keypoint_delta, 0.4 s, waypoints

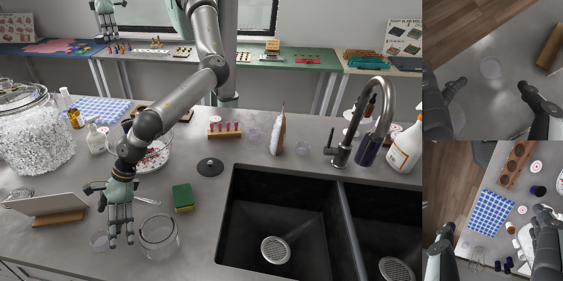R -458 302 1190, 0 100 0, 31 0 -95, 126, tips 0 -75 145, 23 74 147, 0 74 147, -23 74 147. L -309 603 419, -41 86 -31, -61 0 80, 87, tips 0 53 145, 23 -99 132, 0 -51 147, -23 -101 130. Base. Camera 1597, -2 62 79, 100 3 0

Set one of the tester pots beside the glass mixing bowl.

R501500501499500499499500499 L499504500496501503502500496t500499500i500496497m500500500r500498499 B500500500
